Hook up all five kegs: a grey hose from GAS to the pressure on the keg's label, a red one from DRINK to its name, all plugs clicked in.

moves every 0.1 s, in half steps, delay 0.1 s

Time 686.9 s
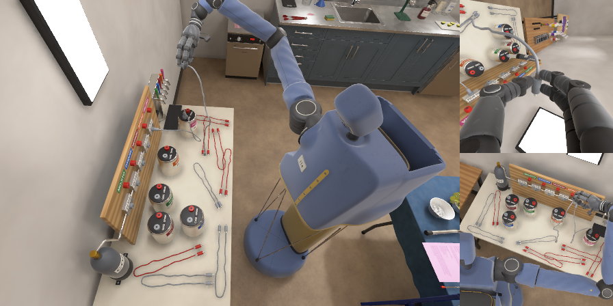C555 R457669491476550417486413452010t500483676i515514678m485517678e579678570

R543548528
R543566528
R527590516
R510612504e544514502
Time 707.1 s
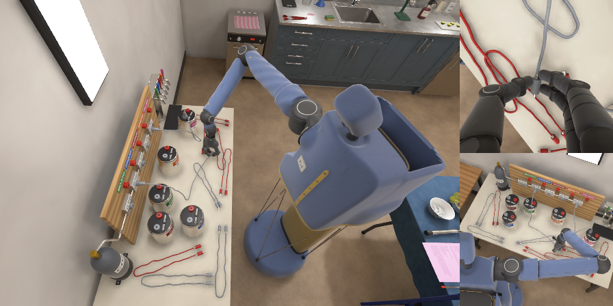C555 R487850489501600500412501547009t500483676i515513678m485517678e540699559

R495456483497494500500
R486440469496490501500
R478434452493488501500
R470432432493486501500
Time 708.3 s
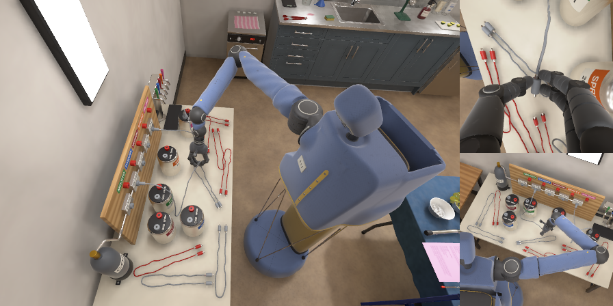C555 R468818445492597478404498527009t500483676i515513678m485516678e526697552

R462466395476498515500e478502485
R464468393473498518500e483506488
R465470392471500519500e486510491
R465472392470502521500e487516493
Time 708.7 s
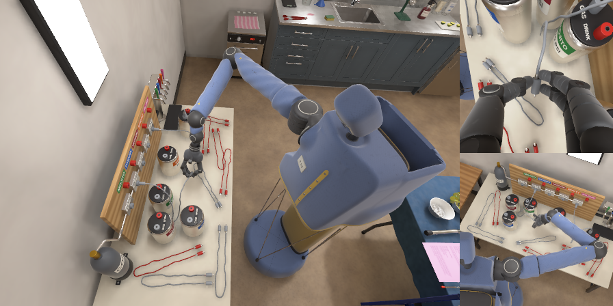C555 R459811422483591461404492525009t500483676i515513678m485517678e520697548

R466474393467504524500e489520489
R466478393466506525500
R468480392463510528500
R471480389459514529500
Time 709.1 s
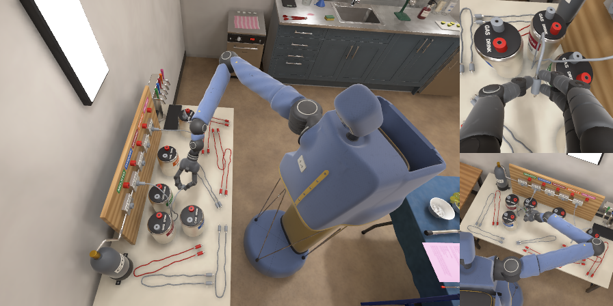C555 R451806398468576443406484531009t500483676i515513678m485517678e514701544

R472480393457520530500
R479482403458524532500e472572466
R483484416460526530500
R487486426464528529500
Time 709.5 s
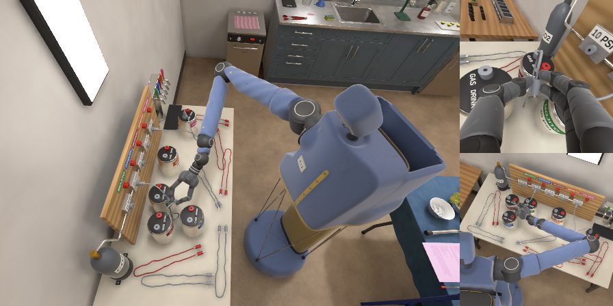C555 R444802375446549431416476549009t500483676i515513678m485516678e508713537

R490488435467532526500
R491488439468534525500
R492490446471536522500
R492490452474536519500e482636392
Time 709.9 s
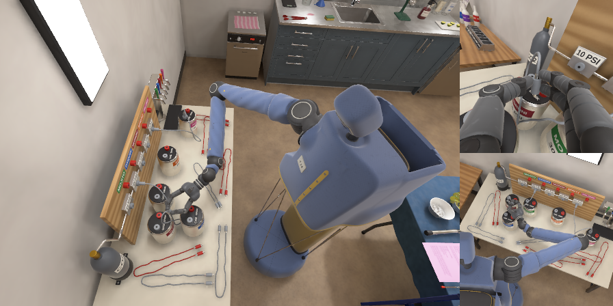C555 R441798361426523437432477570009t500483676i515513678m485517678e501736523

R491490456477536519500e489636380
R488490459480538519500e499636373
R489490460483540517500e512638366
R488490464486538514500e533634373
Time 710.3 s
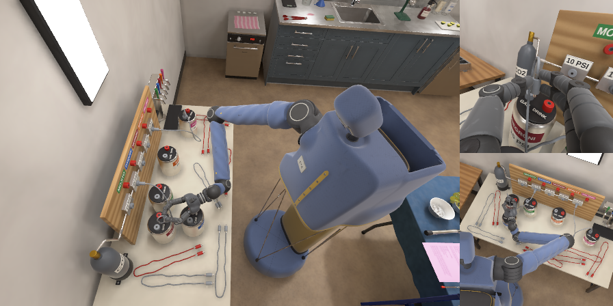C555 R438796353413507452451482585009t500483676i515513678m485517678e498763499

R491494473490534510500e548622392
R492496480493532507500e561612405
R492496483491530506500e581612411
R490496481493530504500e598614408
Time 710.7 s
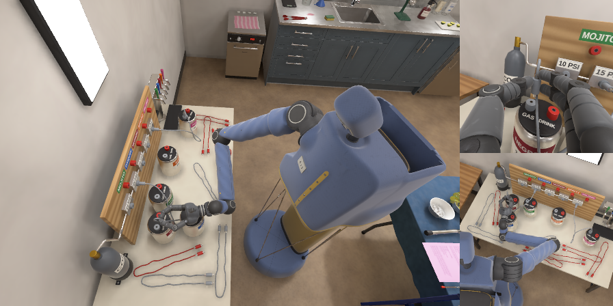C555 R435794347404498473474487596009t500483676i515513678m485516678e507788477

R488500484496530504500e608612396
R487502487497532503500e609602383
R486504488496534501500e607586372
R486506488496534501500e600568364
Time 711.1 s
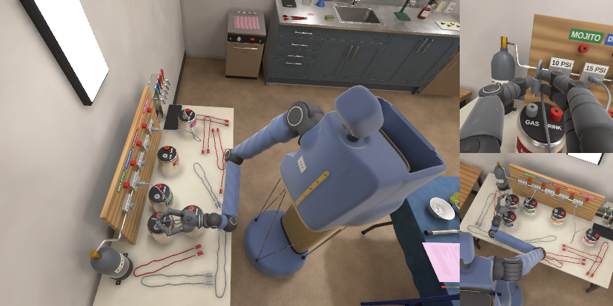C555 R432793344400496497497491600009t500483676i515513678m485516678e528810455

R485510493496534499500e596552360
R485514496497534497500e589538356
R487514498497530497500e571522372
R494510497499518499500e539508423
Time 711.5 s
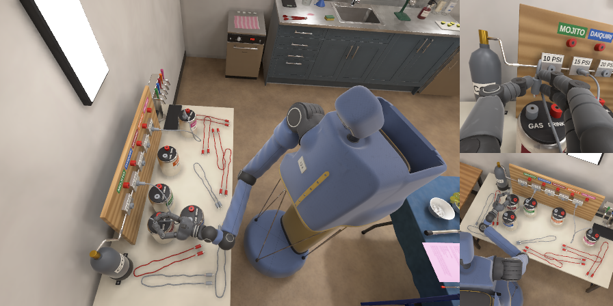C555 R428796343402498521521494598009t500483676i515513678m485516678e548822426

hold
hold
hold
hold
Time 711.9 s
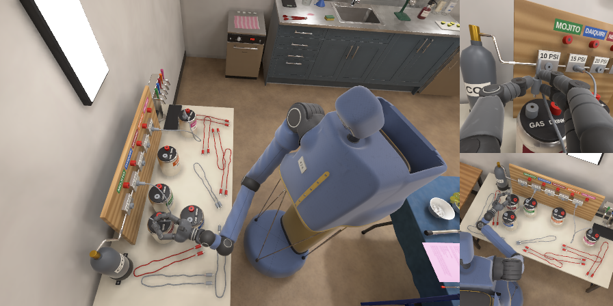C555 R427797343403498526526494596009t500483676i515513678m485516678e553823417

R509514494e524508488
R514528492501500501500e550514480
R513528493e548512481
R503518497e530506488
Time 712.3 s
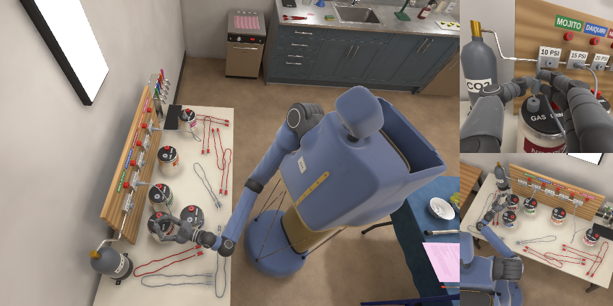C555 R429800342403498526526494596009t500483676i515513678m485516678e558825414

R497512500e520504489
R494506503e519504488
R494504500e519504488
R496504501e519502488
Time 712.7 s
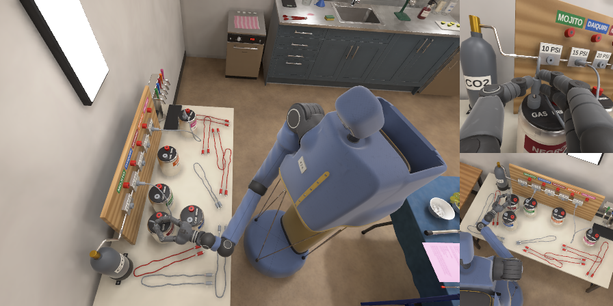C555 R428804343403498526526494596009t500483676i515513678m485516678e564826412

R500504500e521502488
R503504500e523502486
R504506499e523504486
R504506499e520502486
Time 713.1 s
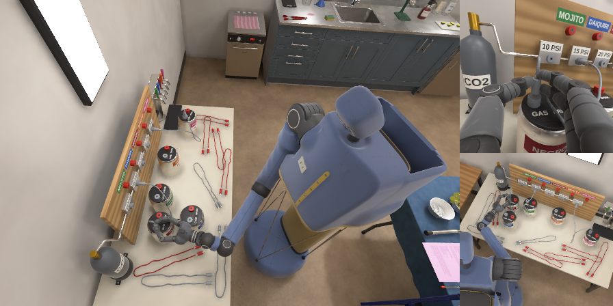C555 R427805343403498526526494596009t500483676i515513678m485516678e569826409

Re513502490
R504504499500500500500
hold
hold
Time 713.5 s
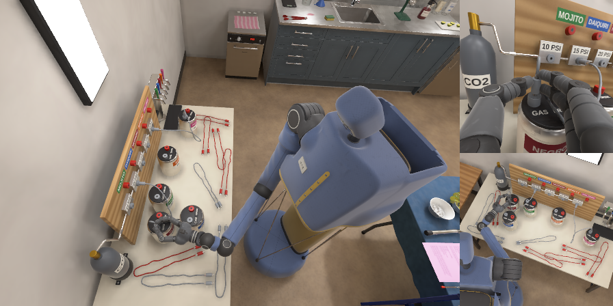C555 R427806343403497526526494596009t500483676i515513678m485517678e572827407

R503508497e509500492
R503516497e520500486
R504520499e524502485
R504522499e523502486
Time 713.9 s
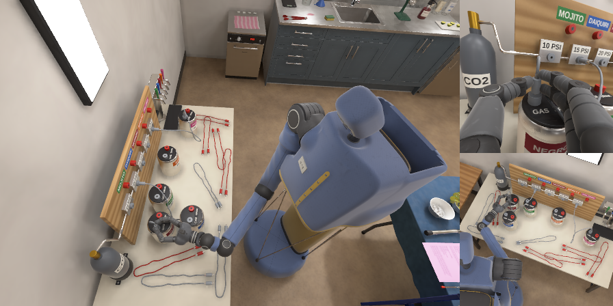C555 R427807343403497526526494596009t500483676i515513678m485517678e574827406

R504522499e516502490
hold
hold
R504502499
